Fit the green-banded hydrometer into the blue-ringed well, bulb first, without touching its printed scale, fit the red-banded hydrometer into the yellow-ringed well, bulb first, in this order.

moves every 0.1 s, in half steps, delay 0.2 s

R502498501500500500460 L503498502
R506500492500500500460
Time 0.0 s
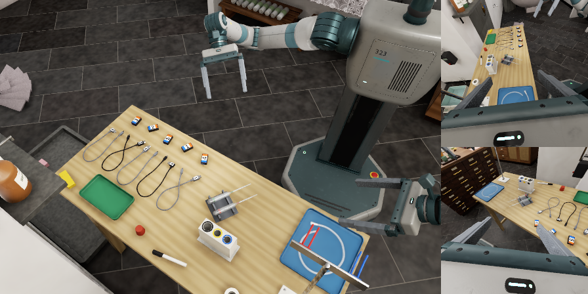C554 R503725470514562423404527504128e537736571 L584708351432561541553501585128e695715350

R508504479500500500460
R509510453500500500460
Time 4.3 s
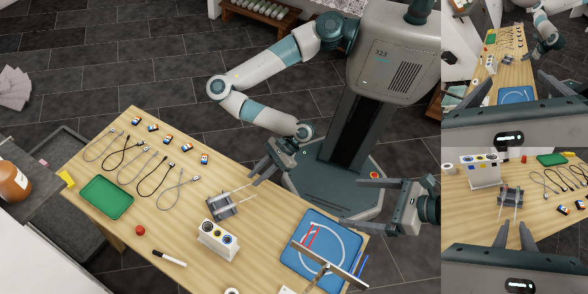C554 R524773404436570470458500591027e498719472 L584708350432561541553501585128e695715350

R494522498e497484490
R496516499e497488493
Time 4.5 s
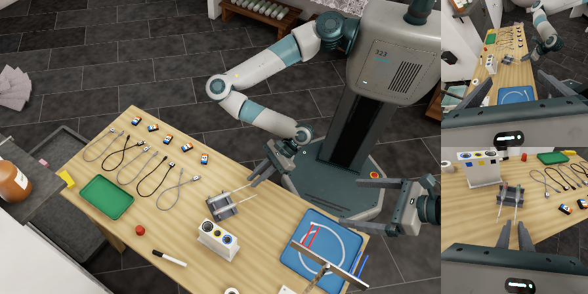C554 R523776404435570471459500591019e497717471 L584708350432561541553501585128e695715350

R497510498e496486492
hold
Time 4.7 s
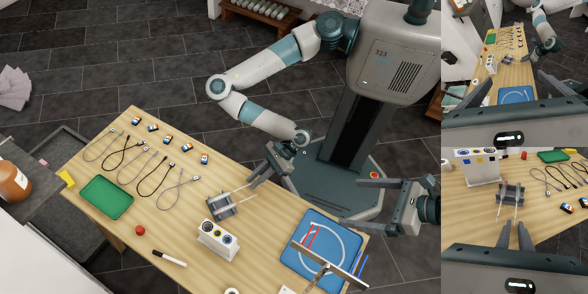C554 R522778404435570471459500591019e497716470 L584708350432561541553501585128e695715350

hold
R502498501
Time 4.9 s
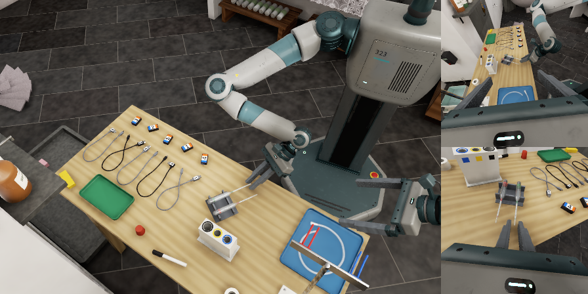C554 R522779404435570471459500591019e497715470 L584708350432561541553501585128e695715350

R503498502500500500481
hold
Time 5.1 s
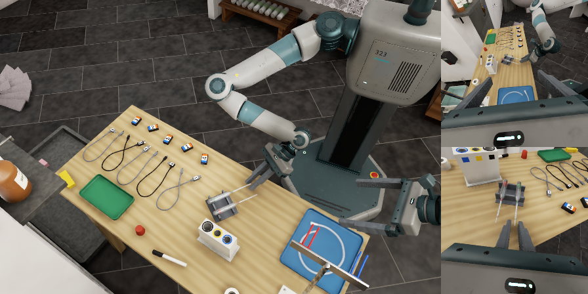C554 R522779403435571471459500591019e497715470 L584708350432561541553501585128e695715350

R502498501
hold
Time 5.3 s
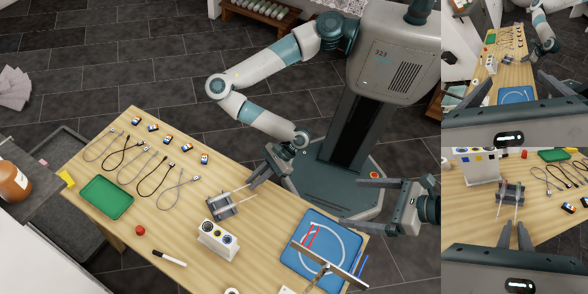C554 R522779404435571471459500591003e497715470 L584708350432561541553501585128e695715350

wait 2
R502496501e499486492
R502488501e496478488
